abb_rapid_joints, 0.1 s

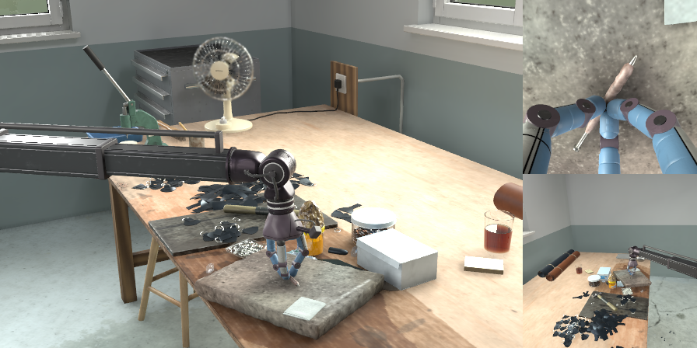R joints 40 278 274 0 -87 144, 819 -650 811, 4 -4 -100, -100 7 -4, 2, tips 0 -13 147, 5 3 147, -7 3 147. Torso joints 577. Camera 206 -1915 1520, 38 87 -32, 91 -41 -3
MoveAbsJ [40.1,277.6,274.2,-0.3,-86.6,144.2], vmax, fine, tool0;
g_MoveTo 1.9;
Set_thumb [0.0,-13.4,146.5];
Set_index [4.7,2.9,146.9];
Set_middle [-7.1,3.4,146.6];
Set_torso [576.9];

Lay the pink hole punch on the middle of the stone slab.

g_MoveTo 0.0;
Set_thumb [0.0,-8.7,144.5];
Set_index [-2.9,-1.1,141.5];
Set_middle [0.4,-0.2,142.5];
Set_torso [574.1];
